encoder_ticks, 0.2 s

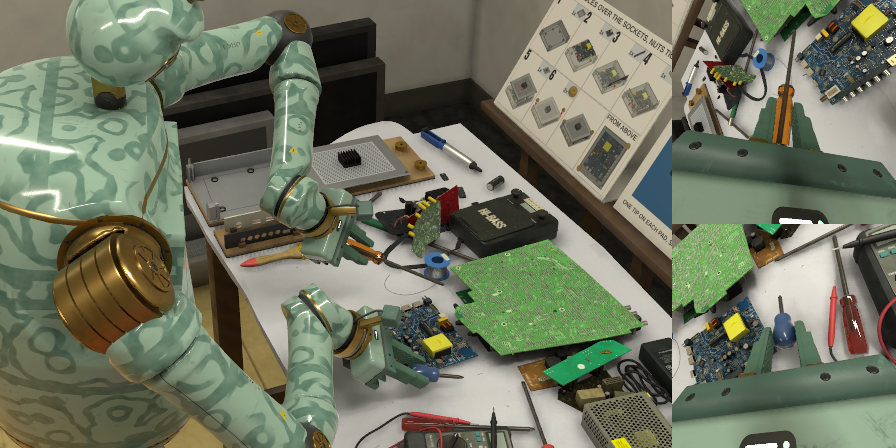R joints 42 9 -81 96 16 -98 -58, 471 28 45, 77 4 -64, -7 -98 -16, 28. L joints 95 39 -126 134 68 -115 -73, 421 229 130, 59 31 -75, -42 -67 -61, 20. Torso joints 318. Base. Camera 159 -1186 1159, 13 82 -56, 99 -15 0
2529,2155,1121,3139,2230,929,1393,28,3133,2496,619,3568,2825,737,1213,20,318,0,0,2048

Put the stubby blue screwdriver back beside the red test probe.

2524,2151,1100,3098,2198,961,1406,23,3135,2494,621,3567,2835,734,1215,0,318,0,0,2048
